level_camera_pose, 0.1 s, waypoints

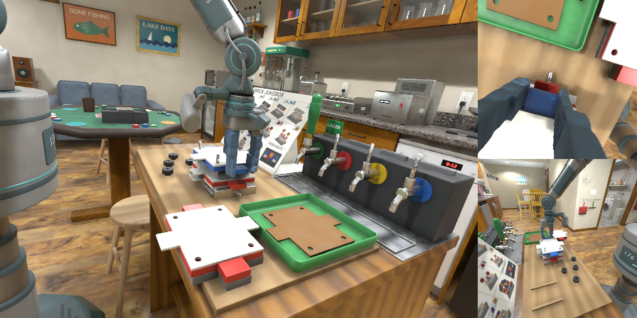R 7 208 559, 0 100 0, -88 0 -48, 39. Camera 295, 3 30 95, 99 -10 0
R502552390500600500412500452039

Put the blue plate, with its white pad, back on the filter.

R502557390500600500412500453001
